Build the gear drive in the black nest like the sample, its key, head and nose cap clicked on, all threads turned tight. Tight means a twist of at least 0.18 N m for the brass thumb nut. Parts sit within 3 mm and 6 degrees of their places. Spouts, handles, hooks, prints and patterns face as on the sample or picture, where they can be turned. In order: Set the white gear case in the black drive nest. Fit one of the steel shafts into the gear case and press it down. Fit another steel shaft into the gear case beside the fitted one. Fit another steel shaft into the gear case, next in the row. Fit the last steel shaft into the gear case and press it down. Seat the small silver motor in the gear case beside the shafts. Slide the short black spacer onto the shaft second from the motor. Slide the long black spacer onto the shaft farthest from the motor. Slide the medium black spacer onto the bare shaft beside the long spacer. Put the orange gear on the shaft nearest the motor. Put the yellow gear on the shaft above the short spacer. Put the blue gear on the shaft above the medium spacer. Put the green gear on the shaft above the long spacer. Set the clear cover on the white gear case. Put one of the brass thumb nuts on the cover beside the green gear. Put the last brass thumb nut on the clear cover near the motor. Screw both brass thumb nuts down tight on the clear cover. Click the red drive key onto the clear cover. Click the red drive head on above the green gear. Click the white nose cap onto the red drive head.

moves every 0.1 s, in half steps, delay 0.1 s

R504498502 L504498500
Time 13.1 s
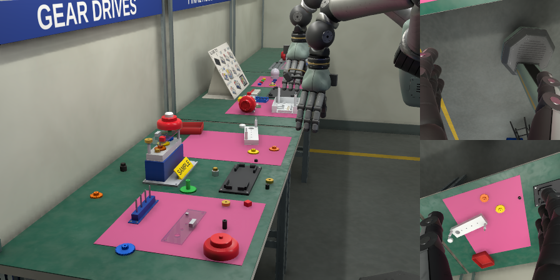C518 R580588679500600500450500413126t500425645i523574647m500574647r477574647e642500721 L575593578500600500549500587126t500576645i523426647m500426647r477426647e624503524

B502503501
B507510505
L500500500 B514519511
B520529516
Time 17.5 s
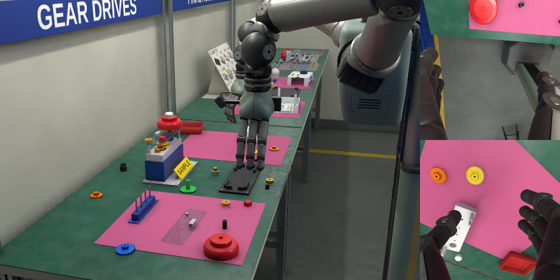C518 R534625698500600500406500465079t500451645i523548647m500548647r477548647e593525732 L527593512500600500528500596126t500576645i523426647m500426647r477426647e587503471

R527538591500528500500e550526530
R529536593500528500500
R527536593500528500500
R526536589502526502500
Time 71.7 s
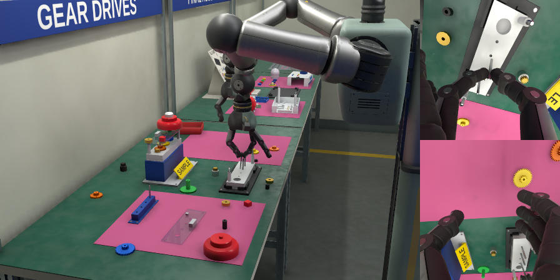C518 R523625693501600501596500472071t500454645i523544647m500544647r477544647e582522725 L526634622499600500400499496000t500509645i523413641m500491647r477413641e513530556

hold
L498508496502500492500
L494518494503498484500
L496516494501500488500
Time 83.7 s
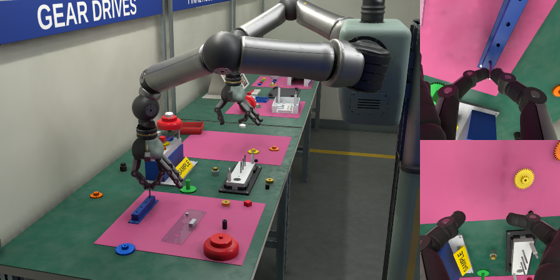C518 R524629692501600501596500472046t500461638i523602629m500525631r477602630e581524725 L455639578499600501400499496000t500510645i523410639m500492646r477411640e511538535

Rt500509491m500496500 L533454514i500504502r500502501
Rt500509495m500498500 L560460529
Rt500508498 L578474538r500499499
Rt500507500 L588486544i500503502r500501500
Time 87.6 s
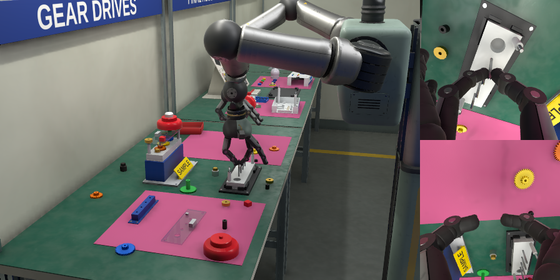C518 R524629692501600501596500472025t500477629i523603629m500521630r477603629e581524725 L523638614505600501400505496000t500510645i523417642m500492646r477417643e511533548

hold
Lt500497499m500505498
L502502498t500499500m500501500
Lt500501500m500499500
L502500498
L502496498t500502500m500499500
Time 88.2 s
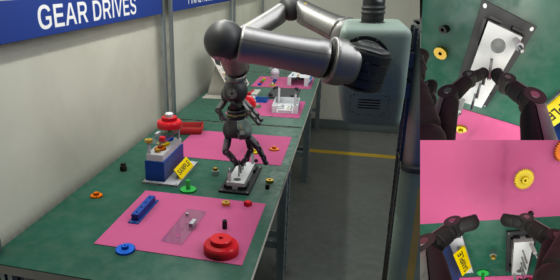C518 R524629692501600501596500472025t500477629i523603629m500521630r477603629e581524725 L523638614505600501400505496003t500510645i523417642m500490647r477417643e511534548

L502494498
L500490498500500502500t500506500i500499499m500495500r500499499
L500484498t500508500i500490494m500492500r500490494
L502480498500500502500t500511500i500485491m500490500r500485490
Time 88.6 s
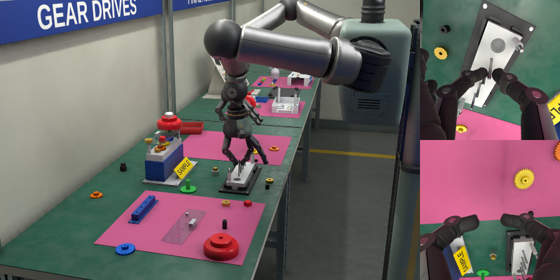C518 R524629692501600501596500472025t500477629i523603629m500521630r477603629e581524725 L523636614505600501400505496008t500514645i523416642m500488647r477417643e511532548

L504480500500500502500t500512500i500485490m500489500r500485490
L504480500500500502500t500512500i500490492m500488500r500490493
L504482498500500502500t500513500i500495496m500488500r500494495
L510486498500500502500t500513500m500488500r500496497
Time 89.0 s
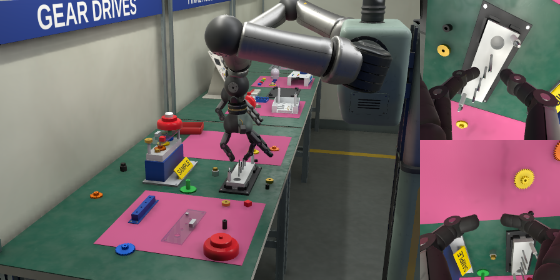C518 R524629692501600501596500472025t500477629i523603629m500521630r477603629e581524725 L523632614503600501400503496034t500526645i523402633m500475647r477401632e512530547

L516490499500500502500t500513500m500488500
L520496499498500502500t500511500i500496496m500490500
L522500499498500504500
L522500499
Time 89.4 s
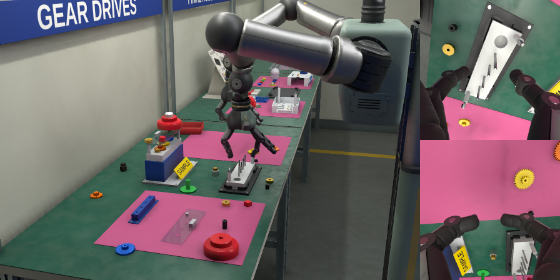C518 R524629692501600501596500472025t500477629i523603629m500521630r477603629e581524725 L527631614501600500400501496060t500540645i523400631m500462647r477398629e512529549

L522500499i500498498
L520500499500498502500r500500499
L518500497
L512500497r500499499
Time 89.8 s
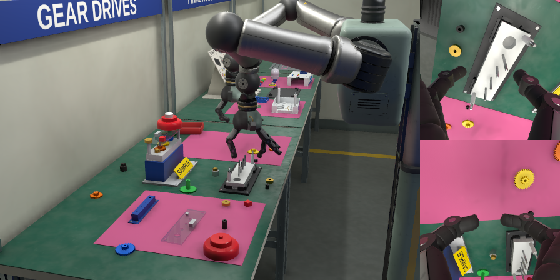C518 R524629692501600501596500472025t500477629i523603629m500521630r477603629e581524725 L531631615500600500400500495065t500542645i523401632m500460647r477399630e512529551

Lr500496496
Lr500496496
hold
L504498498r500498498
L512500499
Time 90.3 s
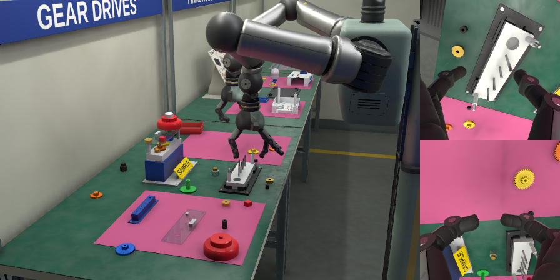C518 R524629692501600501596500472025t500477629i523603629m500521630r477603629e581524725 L532631615500600500400500495065t500542645i523401632m500460647r477400632e512529551

L518500501
L514502501
L508504500
L504508498
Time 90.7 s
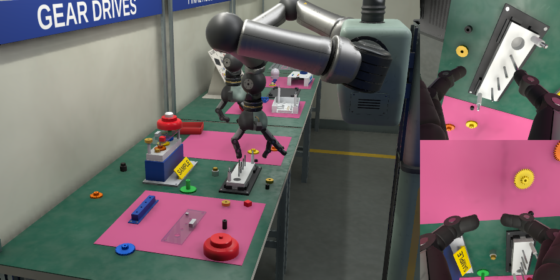C518 R524629692501600501596500472025t500477629i523603629m500521630r477603629e581524725 L534632615500600500400500495065t500542645i523401632m500460647r477401632e512530552

L502510498
L502512498
L502514496
L502516496t500501500e498506502
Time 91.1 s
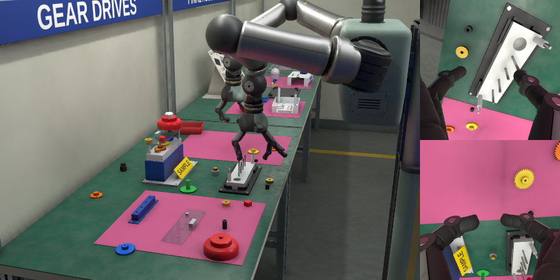C518 R524629692501600501596500472025t500477629i523603629m500521630r477603629e581524725 L534634615499600500400499495064t500542645i523401632m500460647r477401632e512531553

L502518496
L502520496
L502522494
L504524494
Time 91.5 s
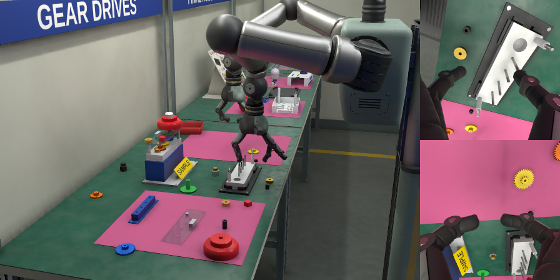C518 R524629692500600501596500472025t500477629i523603629m500521630r477603629e581524725 L534636615498600500400498495064t500542644i523401632m500460647r477401632e512531554

L506524494
L506522492t500502501
L504520492
L504516494
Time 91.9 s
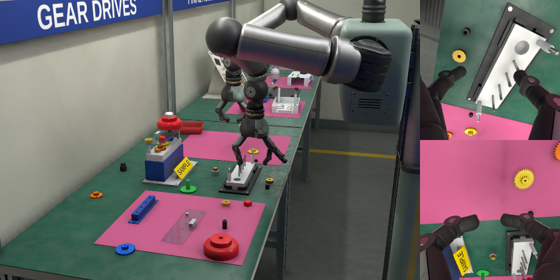C518 R524629692501600501596500472025t500477629i523603629m500521630r477603629e581524725 L535638615497600500400497495065t500542644i523401632m500460647r477401632e512533554

hold
Lt500502501
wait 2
L504510496
L504502496500500494500t500502502
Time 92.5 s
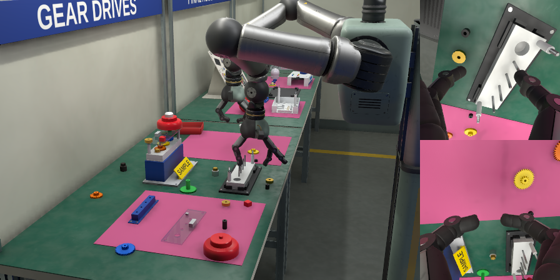C518 R524629692501600501596500472025t500477629i523603629m500521630r477603629e581524725 L535638615497600500400497495065t500543644i523401632m500460647r477401632e512533555

L502486496500500498500
L500470498500500500500
L502474500502500500500t500499500
hold
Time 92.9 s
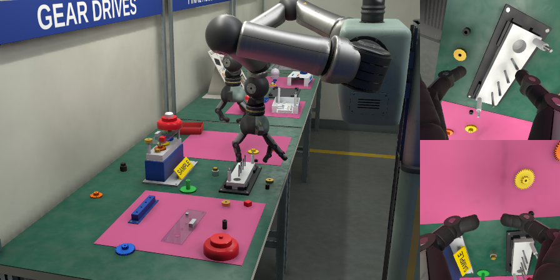C518 R524629692501600501596500472025t500477629i523603629m500521630r477603629e581524725 L535634615496600501400496495067t500545646i523401632m500460647r477401632e512530553

L502498498500500500500t500498499
hold
Li500496496m500499500r500496496
Lt500505501m500494501
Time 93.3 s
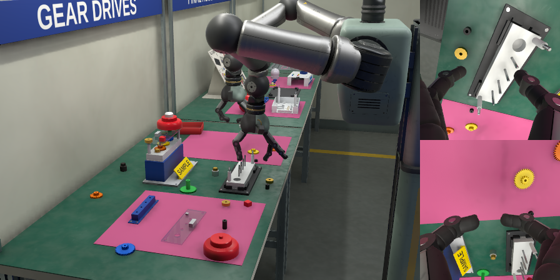C518 R524629692501600501596500472025t500477629i523603629m500521630r477603629e581524725 L535634615496600501400496495065t500543645i523401632m500460647r477401632e512530554

Lt500516503m500484502
Lt500523502m500474501
Lt500525500m500473499
Lm500481497
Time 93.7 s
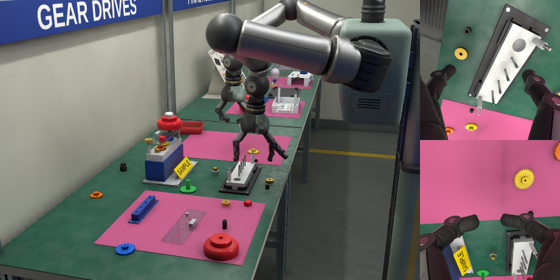C518 R524629692501600501596500472025t500477629i523603629m500521630r477603629e581524725 L535634615496600501400496495109t500563648i523401632m500435649r477401632e512530554

Lt500513497
hold
hold
L490488504500484500500t500500499i500497497m500502500r500497497
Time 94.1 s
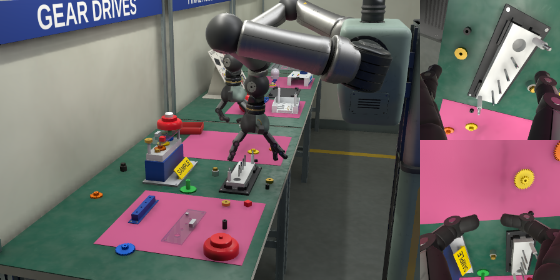C518 R524629692501600501596500472025t500477629i523603629m500521630r477603629e581524725 L535634615496600501400496495126t500574645i523401632m500426646r477401632e512530554

L477480513502470500500t500496499m500506500
L469484520502466500500t500492500m500509500
L467494522500466498500t500490500m500510500
L463500524500464498500t500490500i500496496m500510500
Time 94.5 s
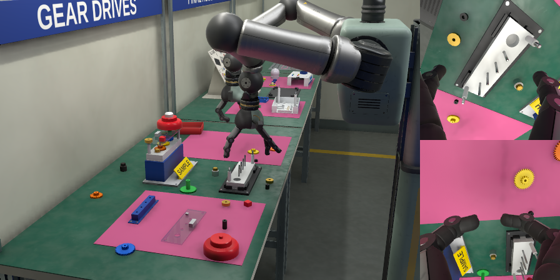C518 R524629692501600501596500472025t500477629i523603629m500521630r477603629e581524725 L528631619497600500404497471114t500567645i523402633m500436647r477401633e512530554

L463502524502464500500t500491500m500510500e501506514
L465504522502466500500t500493500m500511500
L465506522502466500500t500494500m500511500
L465508522500466500500t500494499m500512499
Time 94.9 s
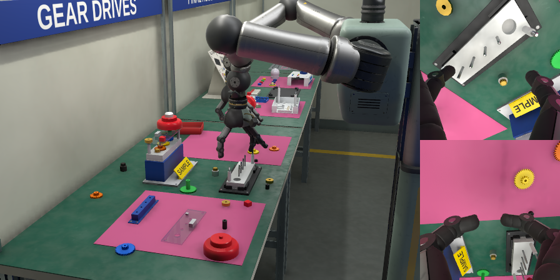C518 R524629692501600501596500472025t500477629i523603629m500521630r477603629e581524725 L520632624498600501416499446092t500558646i523402633m500448647r477401633e512532557

L465508522500466500500t500493499m500512494
L465510522502464500500t500492499m500512490
L467514520502464500500t500492500m500511487e503506522
L467518520500466500500t500491497m500510489e508496532
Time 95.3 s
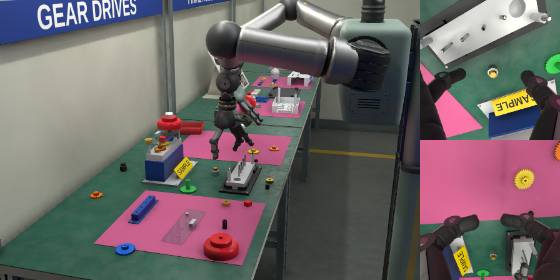C518 R524629692501600501596500472025t500477629i523603629m500521630r477603629e581524725 L512635629499600500433499426068t500550645i523402633m500464637r477401633e513535562

L469520520500466500500t500491494m500510493e505508530
L475526515500466500500t500491491m500510497
L479532513502466500500t500491488m500506499
L484536509502466500500t500490489m500505500
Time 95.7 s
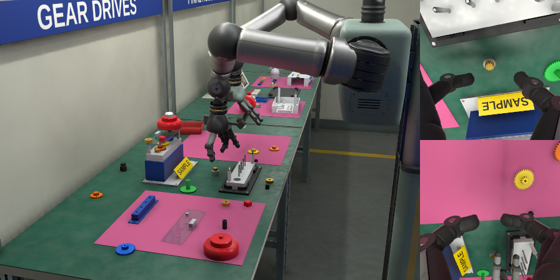C518 R524629692501600501596500472025t500477629i523603629m500521630r477603629e581524725 L506641634499600500455499411045t500538637i523402633m500475631r477401633e513539567

L490536504500468500500t500490492m500504500
L498522500500480500500t500492496
L502506498t500493499
Lt500494501
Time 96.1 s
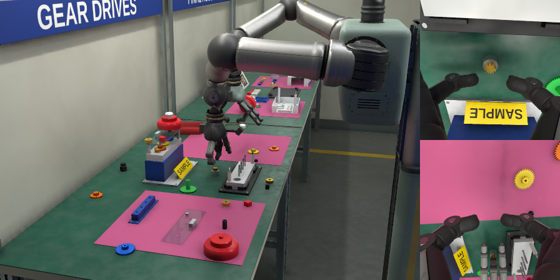C518 R524629692501600501596500472025t500477629i523603629m500521630r477603629e581524725 L504646635500600500470500405031t500528628i523402633m500479631r477401633e513544568

Lt500496500m500502499
L500500498t500499500m500500501
L500514498t500498500m500499500
L500528498t500495498i500497497m500508496r500498498
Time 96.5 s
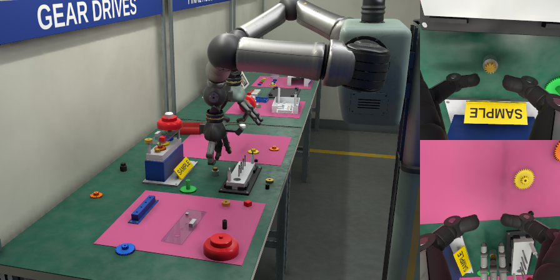C518 R524629692501600501596500472025t500477629i523603629m500521630r477603629e581524725 L504647635500600500469500405028t500525629i523402633m500479631r477401633e513544568

L502534498t500498500i500498498m500499500
L502530496m500499501
L502516498i500498498m500496502r500495496
L502504498
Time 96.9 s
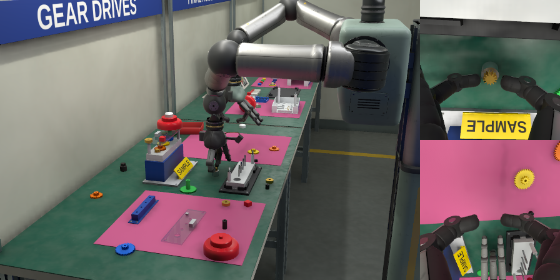C518 R524629692501600501596500472025t500477629i523603629m500521630r477603629e581524725 L504654634500600500469500405025t500522629i523404635m500480630r477402634e513548569

L502498498502500502500
Li500496496
Li500495496r500498498
R506498496t500502500m500499501 Lt500497500i500492493m500502500
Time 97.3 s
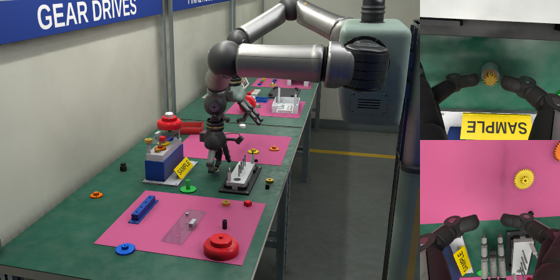C518 R524629692501600501596500472025t500477629i523603629m500521630r477603629e581524725 L504654635499600500469500405026t500523629i523405635m500479631r477399630e513548569

R530498491t500502499i500499501m500498499r500499501 Lt500495500i500493494m500505500
R559498483t500504498i500495505m500495498r500495505
R583498476t500500499i500499500m500499500r500499500e539500526 Lt500496500m500505500
R595498471t500501499i500499501m500497499r500499501e541502526 Lt500497500m500505500
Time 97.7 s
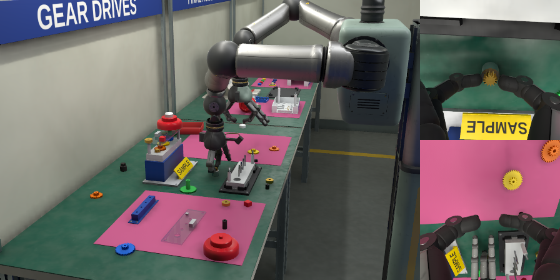C518 R535629689500600501596500472020t500480628i523600632m500517629r477600632e587524729 L504654635499600500469500405017t500518629i523399631m500484631r477400631e513548569

R585498474498500500500t500500501i500503497m500502502r500503497e537502520 Lt500497500m500505500
R565498479t500500501i500502498m500501501 Lt500497500m500505500
R535500488 Lt500501500m500501500
Lt500499499i500499499m500503498r500499499
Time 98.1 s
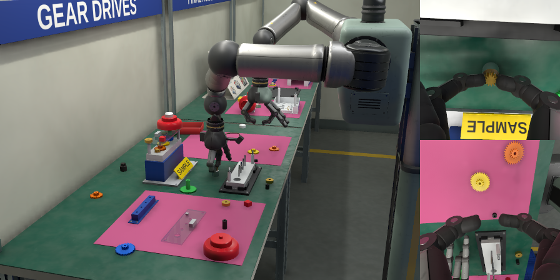C518 R549629685500600500596500472021t500479629i523602629m500518630r477602629e594525733 L504653635499600500469500405012t500517629i523399631m500487631r477400631e513548569

Lt500498498i500503502m500506496r500502502
Li500507505r500506505
Lt500496498i500507506m500506497r500507506
Li500505504r500507505
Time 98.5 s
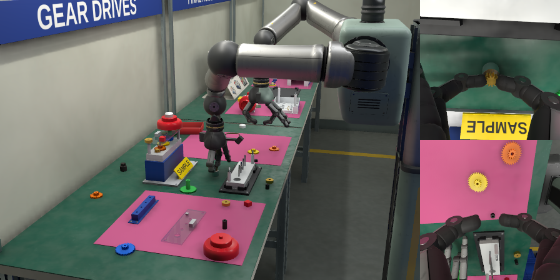C518 R549629685500600500596500472021t500479629i523602629m500518630r477603629e594525733 L504654634499600500469500405010t500517628i523408638m500488630r477404635e513548569

L502492498m500505498r500506504
L502482498500502500500i500502501r500505503
L502466498500516500500i500502501r500506503
L504454496500530500500m500506498r500506503e502460498
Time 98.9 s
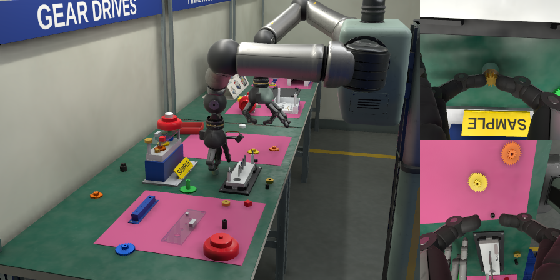C518 R549629685500600500596500472021t500479629i523602629m500518630r477603629e594525733 L504650635499600500465500406010t500516628i523411640m500488630r477412640e513546568

L504446492500534500500i500504502r500506503
L507444488500534500500i500505503r500507503
L511444483500536500500
L513448477500536500500i500505502m500506497r500505502
